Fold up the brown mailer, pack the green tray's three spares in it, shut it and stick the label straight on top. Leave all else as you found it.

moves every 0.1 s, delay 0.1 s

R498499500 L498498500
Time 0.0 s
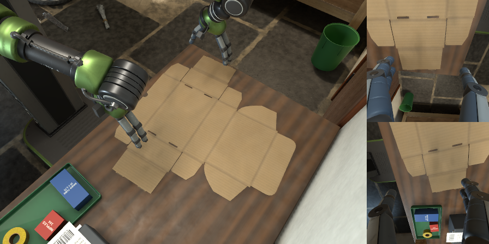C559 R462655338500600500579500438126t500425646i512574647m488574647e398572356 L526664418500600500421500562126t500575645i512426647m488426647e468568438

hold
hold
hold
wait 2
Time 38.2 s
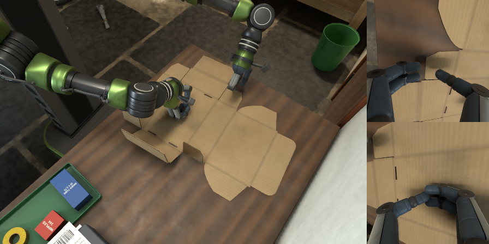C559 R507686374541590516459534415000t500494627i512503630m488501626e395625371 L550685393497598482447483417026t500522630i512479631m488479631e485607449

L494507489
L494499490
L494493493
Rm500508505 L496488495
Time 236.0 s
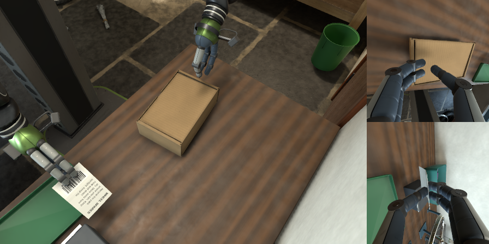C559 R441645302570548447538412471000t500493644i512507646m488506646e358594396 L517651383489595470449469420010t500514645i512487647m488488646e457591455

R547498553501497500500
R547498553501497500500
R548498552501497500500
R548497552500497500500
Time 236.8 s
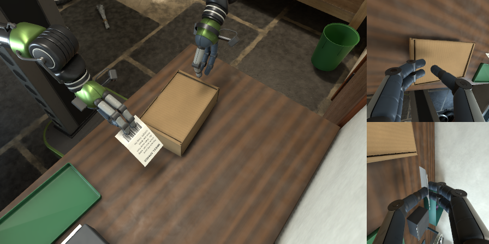C559 R471644333572549450541413473000t500493644i512507646m488506646e354595383 L517651383489595470449469420010t500514645i512487647m488488646e457591455

R547497553501497500500
R547497552501497500500
R547497551501497500500
R544498548
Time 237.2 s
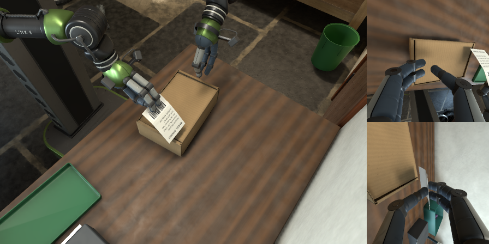C559 R485644349573549453541413473000t500493644i512507646m488506646e364596378 L517651383489595470449469420010t500514645i512487647m488488646e457591456

R540498544500497501500t500505498i500493497m500493496
R532498536
R524498527
R514498517501499500500
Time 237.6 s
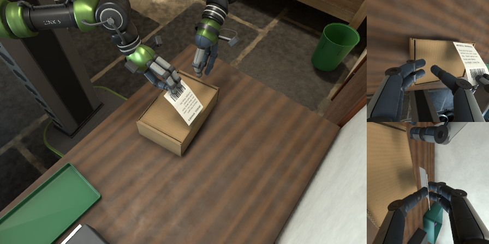C559 R498643362574550454543413474000t500493644i512507646m488506646e377596378 L517651383489595470449469420010t500514645i512487647m488488646e457591456

hold
hold
hold
hold
hold
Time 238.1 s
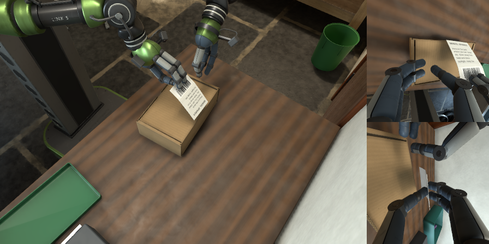C559 R501643365574550455543414474000t500493644i512507646m488506646e381596378 L517651383489595470449469420010t500514645i512487647m488488646e457591456

hold
hold
R499499500
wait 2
R493505503
R488512507
R484519509500500501500
R484523510501500502500 L498500499
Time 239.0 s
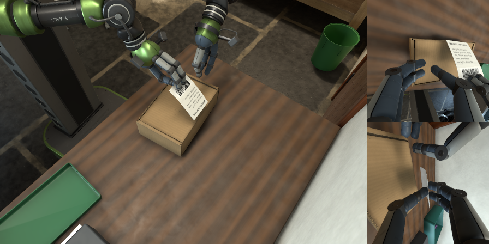C559 R499644366574550455543413474000t500493644i512507646m488506646e380596378 L517651383489595470449469420010t500514645i512487647m488488646e457591456

R485524509502500504500 L493502492
R487525508504500506500 L488506484
R488524507505499508500 L482510474
R490524505505499508500 L477514466
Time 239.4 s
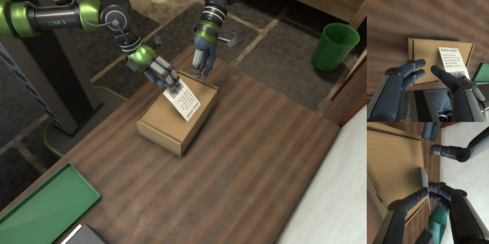C559 R495652369572553456546415472000t500493644i512507646m488506646e378596378 L516651381489595470449469420010t500514645i512487647m488488646e457591455

R492522504504500507500 L474516462
R494520503503500506500 L473517461
R496518502503500505500 L476519466
R497516501503500504500 L480521473500499499500
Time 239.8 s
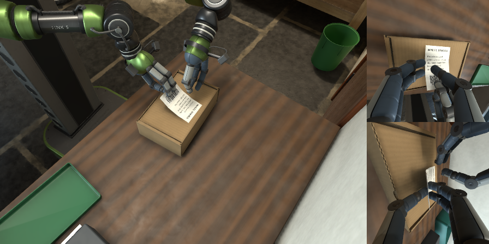C559 R492659370568561459552421469000t500493644i512507646m488506646e379596378 L509656371489595470449469420010t500514645i512487647m488488646e456591451

R498512501 L486521482
R498507501 L491520488
L495517494500500500500
L497515497
